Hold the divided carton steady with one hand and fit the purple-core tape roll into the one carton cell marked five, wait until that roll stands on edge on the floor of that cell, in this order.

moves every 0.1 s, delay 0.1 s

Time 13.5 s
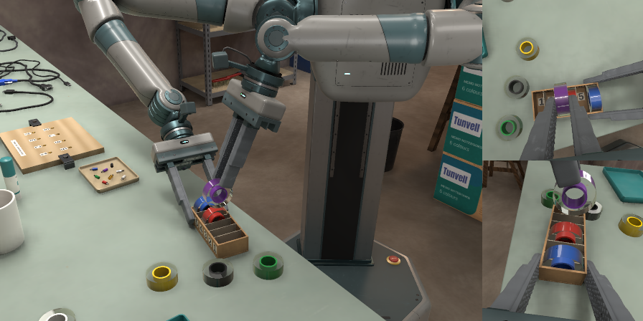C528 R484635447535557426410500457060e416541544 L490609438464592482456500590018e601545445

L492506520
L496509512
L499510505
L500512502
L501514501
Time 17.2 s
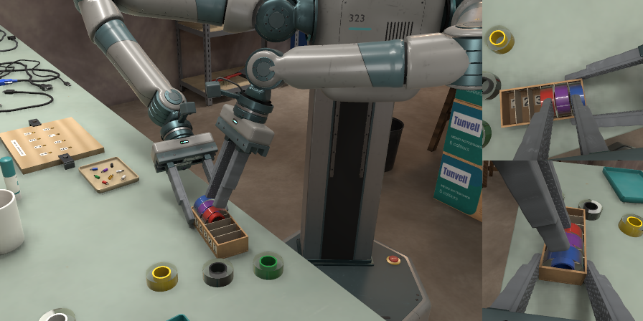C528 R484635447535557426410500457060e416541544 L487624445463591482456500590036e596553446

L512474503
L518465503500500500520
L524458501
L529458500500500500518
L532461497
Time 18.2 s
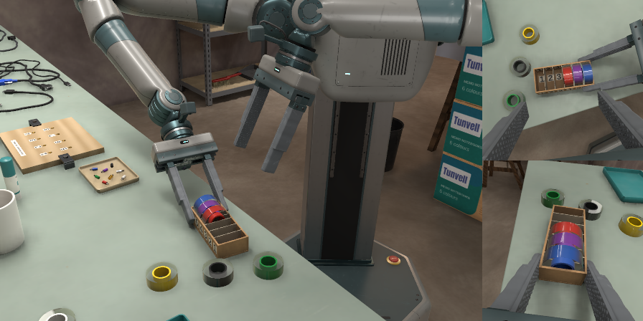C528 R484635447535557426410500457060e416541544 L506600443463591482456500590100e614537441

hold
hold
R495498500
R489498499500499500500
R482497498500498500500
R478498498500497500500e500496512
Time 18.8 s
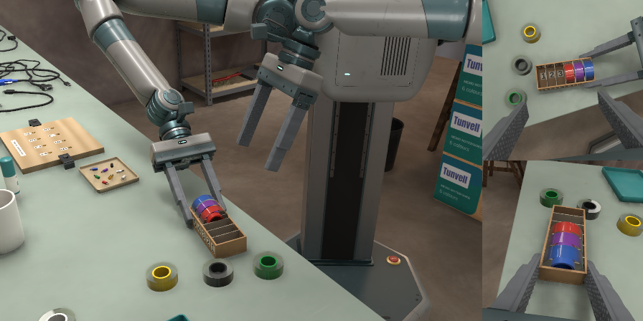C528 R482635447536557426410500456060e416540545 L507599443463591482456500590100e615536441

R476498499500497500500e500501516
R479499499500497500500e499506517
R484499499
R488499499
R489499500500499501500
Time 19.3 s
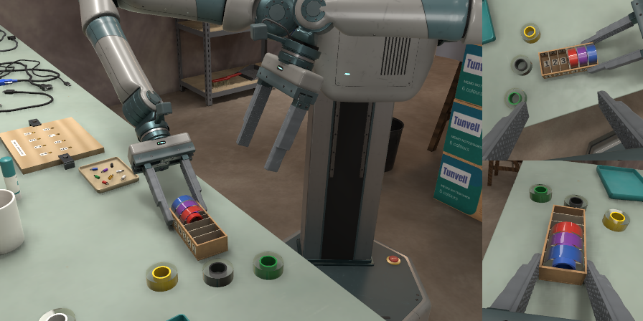C528 R473634446539557428412500452060e416540552 L506599443463591482456500590100e616537441

R489499500 L502499501
R490499499499498500500
R491499499
R490499499
R490498499500498500500
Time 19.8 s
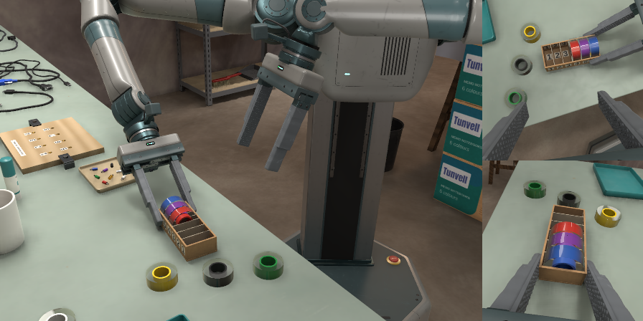C528 R468634445540557429413500451060e416545558 L507599443463591482456500590100e616537441

R487498498
R484498498500498500500 L501499501
R479498498500497500500e500519511
R477498498499497500500e500518511
R471498497499496500500e500516506
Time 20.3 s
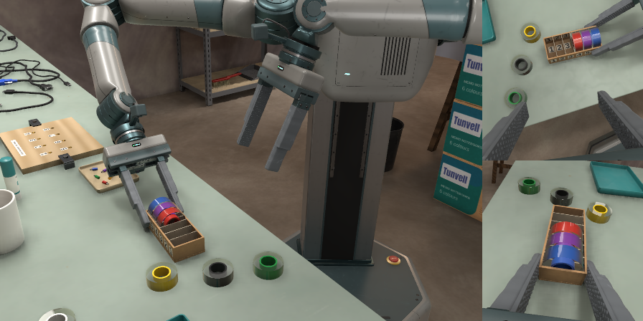C528 R461635445542558430414500448060e416552564 L507599443463591482456500590100e616537441

R464499496500495500500e500514501 Le498502500
R456498494500494500500
R451498493500494500500
R452498494500494500500
R455498495500495500500
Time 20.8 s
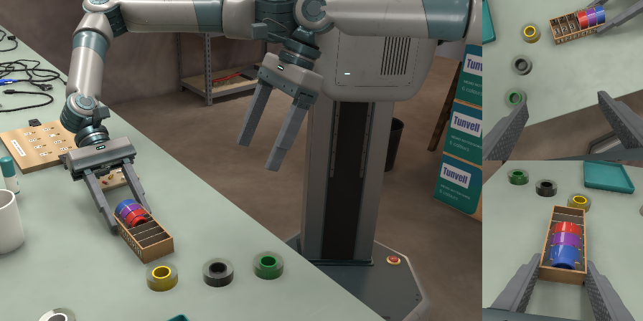C528 R444634443548557434419500442060e416558564 L507599443463591482456500590100e616537441

R463498496499496500500
R473499497499497500500
R483500499
R492500500500499501500
hold
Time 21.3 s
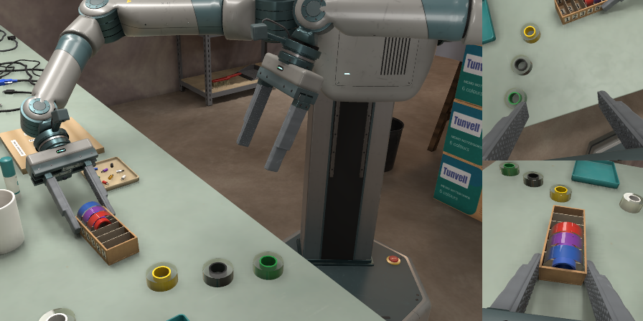C528 R429634441553557437423500436060e415560558 L507599443463591482456500590100e616537441

hold
hold
R500499500500501500517
hold
hold
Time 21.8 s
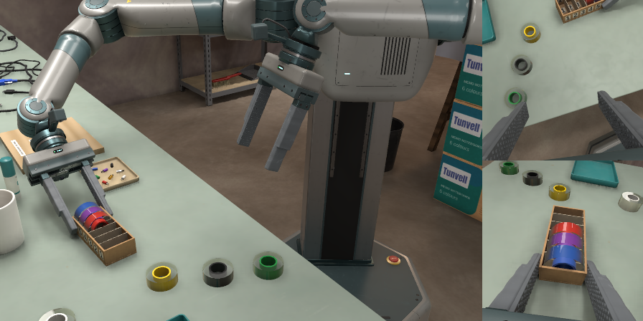C528 R428635441552557437423500436076e415560558 L507599443463591482456500590100e616537441

R501499501500500501500
R501497502
R500493503
R498486505500500500508
R494476509
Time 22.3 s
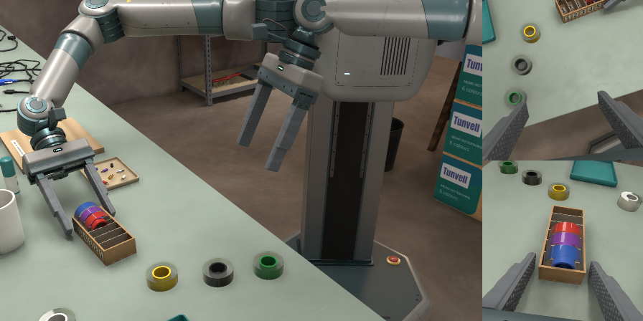C528 R428634441552557437423500436077e415559558 L507599443463591482456500590100e616537441

R491466513500500500507
R489459516
R488456517500500500506e503500519
R488456517
R488459516500500500503
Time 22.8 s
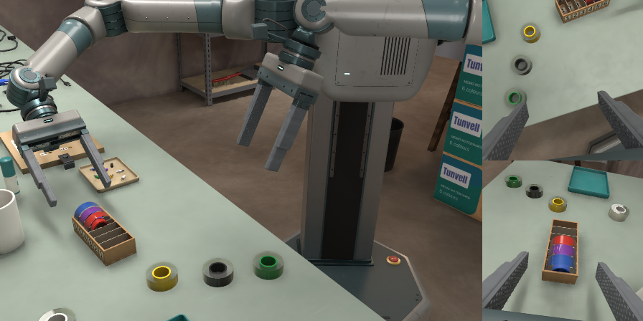C528 R423619447552557437423500437097e416558567 L507599443463591482456500590100e616537441

R490467514
R493476511
R496486507
hold
hold
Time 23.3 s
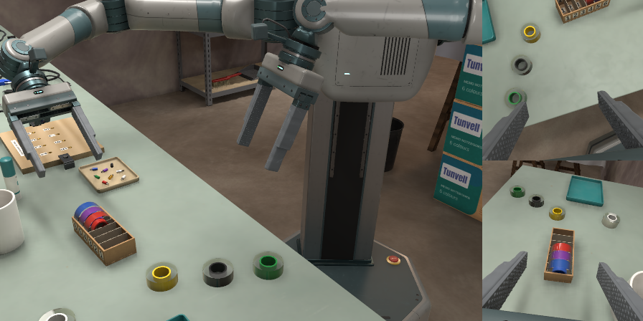C528 R420607451552558437423500437100e418557572 L507599443463591482456500590100e616537441

R501498501
hold
hold
hold
hold
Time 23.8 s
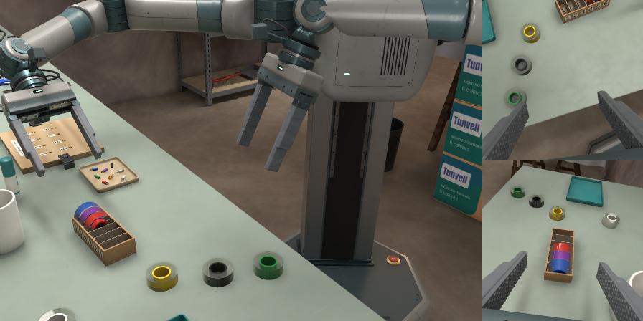C528 R419607452552557437423500437100e418557573 L507599443463591482456500590100e616537441

hold
hold
hold
hold
hold
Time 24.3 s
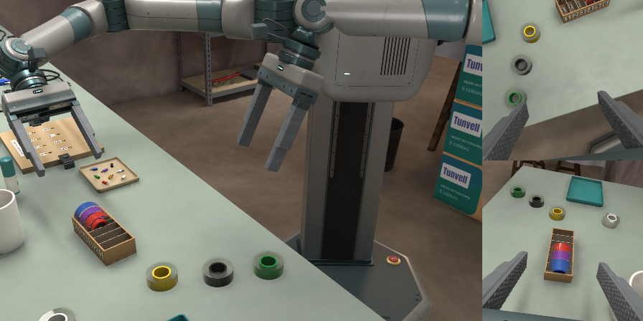C528 R419607452552557437423500437100e418557573 L507599443463591482456500590100e616537441

hold
hold
hold
hold
hold
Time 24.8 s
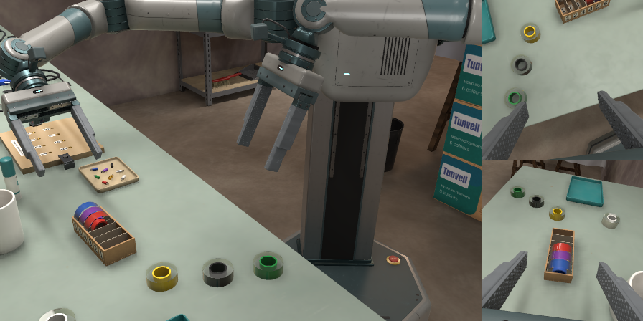C528 R419607452552557437423500437100e418557573 L507599443463591482456500590100e616537441

done
